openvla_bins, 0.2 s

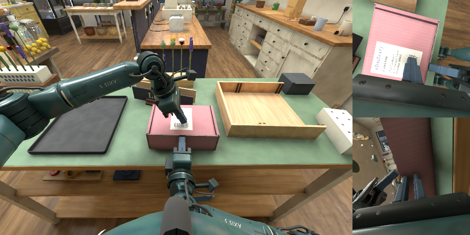R 19 83 494, 4 -57 82, -1 82 57, 13. L 23 6 512, 42 66 62, -3 69 -72, 0. Base. Head 0 42. Camera 456, 0 -74 -67

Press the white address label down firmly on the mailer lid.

128 128 128 128 128 128 31 139 105 150 128 128 128 0 128 128 128 128 128
